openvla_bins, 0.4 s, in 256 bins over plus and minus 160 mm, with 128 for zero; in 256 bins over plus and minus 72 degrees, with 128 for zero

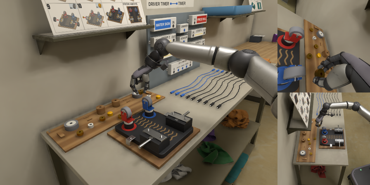R 8 -7 793, 6 91 41, -100 5 3, 18, tips 13 24 105, 20 54 105, 5 55 106, -8 36 47. Base. Camera 426, -5 -91 -40

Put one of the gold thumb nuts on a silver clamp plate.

164 124 86 124 63 101 9 128 128 128 128 128 128 128 128 128 128 128 128 128 128 128
